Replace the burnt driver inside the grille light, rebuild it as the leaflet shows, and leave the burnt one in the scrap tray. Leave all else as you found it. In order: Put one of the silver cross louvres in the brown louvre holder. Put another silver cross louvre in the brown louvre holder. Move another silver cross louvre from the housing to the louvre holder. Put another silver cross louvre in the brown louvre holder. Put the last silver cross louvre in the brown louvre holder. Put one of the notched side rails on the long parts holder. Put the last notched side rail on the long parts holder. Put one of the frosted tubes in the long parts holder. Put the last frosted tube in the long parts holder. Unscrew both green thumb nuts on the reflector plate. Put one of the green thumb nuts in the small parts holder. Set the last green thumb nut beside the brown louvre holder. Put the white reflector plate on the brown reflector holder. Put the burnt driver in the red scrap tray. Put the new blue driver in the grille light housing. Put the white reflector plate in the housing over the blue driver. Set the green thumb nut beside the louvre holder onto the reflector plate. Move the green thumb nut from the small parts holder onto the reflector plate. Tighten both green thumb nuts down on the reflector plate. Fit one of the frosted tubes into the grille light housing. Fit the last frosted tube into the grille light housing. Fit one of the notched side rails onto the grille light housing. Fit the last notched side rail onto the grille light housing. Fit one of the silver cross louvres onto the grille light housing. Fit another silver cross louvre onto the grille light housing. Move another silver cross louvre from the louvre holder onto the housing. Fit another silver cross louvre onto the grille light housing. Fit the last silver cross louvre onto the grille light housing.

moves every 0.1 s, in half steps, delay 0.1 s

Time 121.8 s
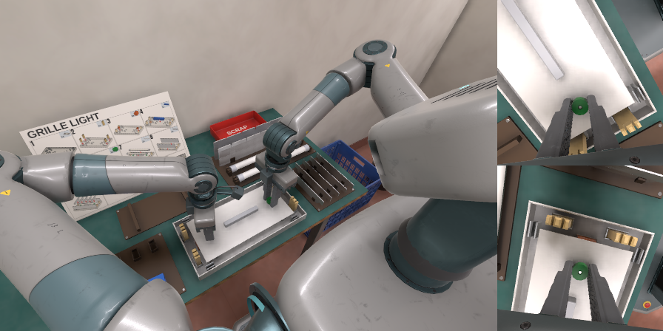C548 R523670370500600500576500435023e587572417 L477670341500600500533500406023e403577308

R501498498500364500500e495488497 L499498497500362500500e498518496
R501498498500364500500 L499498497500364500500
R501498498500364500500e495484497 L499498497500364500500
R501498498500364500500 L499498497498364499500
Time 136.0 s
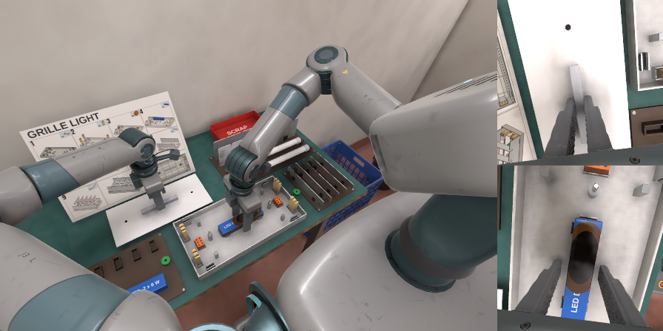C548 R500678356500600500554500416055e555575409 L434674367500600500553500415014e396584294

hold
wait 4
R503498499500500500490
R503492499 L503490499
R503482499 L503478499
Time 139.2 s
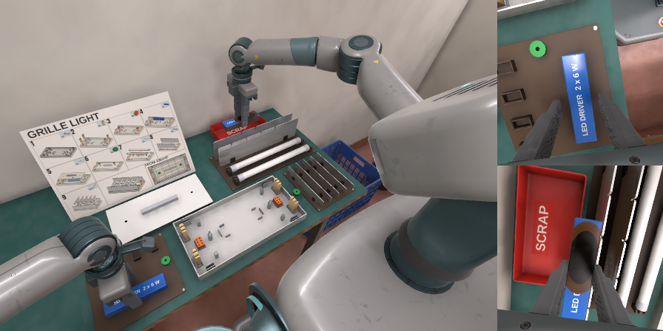C548 R498651453500600498554499416035e571573414 L434670300500600500547500412056e388585231

R500560572504502500500
R500562547
R500554523
R501542510
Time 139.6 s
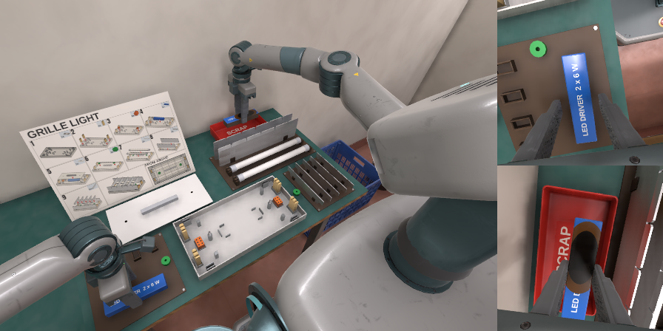C548 R498661466500600499553499415035e563582412 L434670300500600500547500412056e388585231

R500524500
hold
hold
R504498498
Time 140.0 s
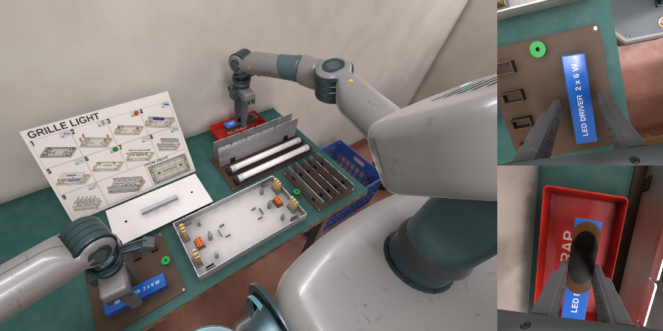C548 R498666467500600500553500415035e562584412 L434670300500600500547500412056e388585231

hold
R504500498 L503500499
R504508498 L501510498
R502520497500498500500 L501522498
R501532498 L501532498
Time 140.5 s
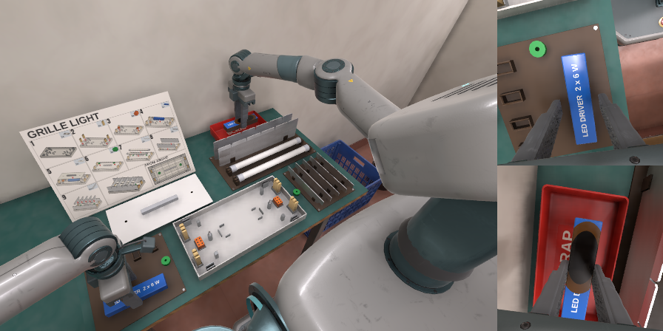C548 R498667466500600500553500415035e562585412 L434672300500600500547500412056e388585231

R501540498 L501538498
R503544499 L501528498
R504544498 L503514499500500500472
R504530498
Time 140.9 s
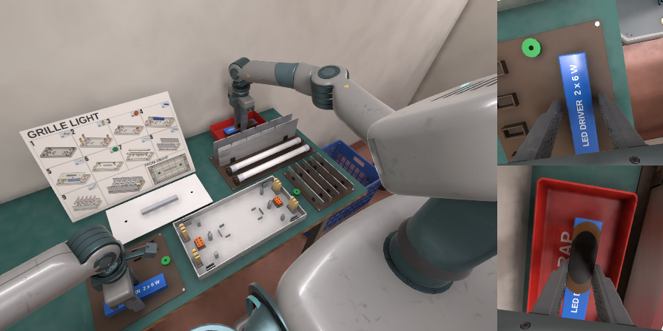C548 R497675466500600500554500416035e561590412 L433677300501600500547499412054e388588232

R504518498499500502521
hold
L501498498
hold
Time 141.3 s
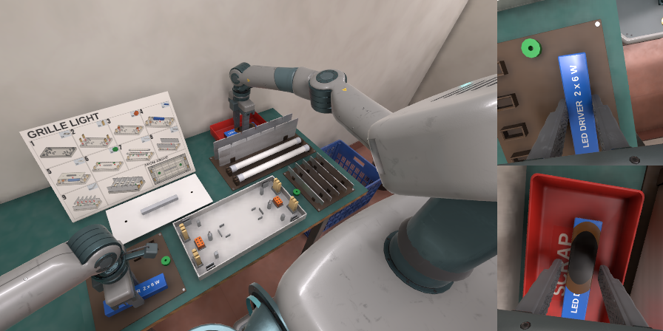C548 R498678466500600500554500416056e561592411 L434677300501600500547499412035e388588232

L501496498502500501490
L502484501
R503494499 L503470502e498484503
R503482499 L507448511
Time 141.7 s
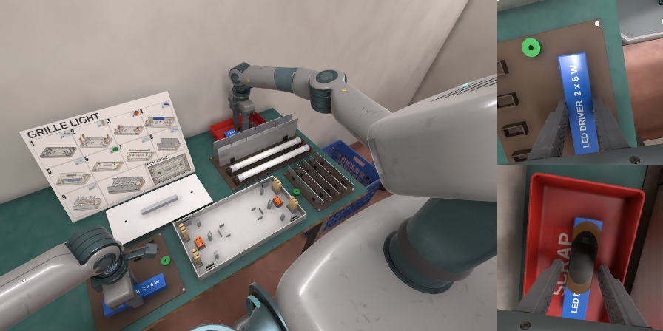C548 R498678466500600500554500416056e561592411 L433675300500600501547500412035e388587232

R503466499 L515434522
R504444498 L529424545
R505426496 L545426561498498499500
R510414492 L568438574
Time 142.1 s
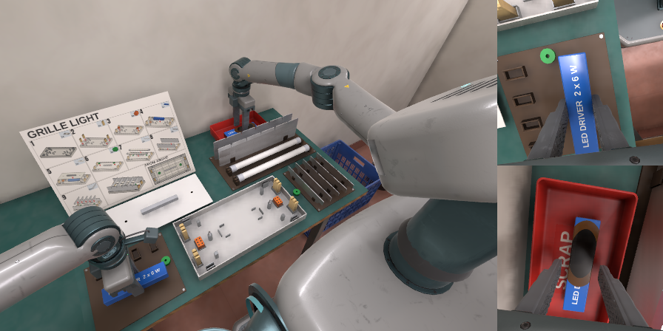C548 R498670466500600500554500416056e562587412 L437664307500600500547500412035e387581241

R517412480500500500479e532438509 L586454576500498500500e504462655
R528418461 L600472570500498500500e512468662
R540426440 L606482564e523474662
R555444418 L610492562500496500500
